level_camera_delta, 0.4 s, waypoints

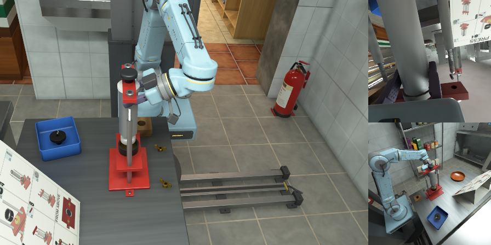R -86 523 677, -88 46 -14, 15 -1 -99, 49. Camera 804, 7 65 76, 99 -11 0

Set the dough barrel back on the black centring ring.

R501516501501500500491
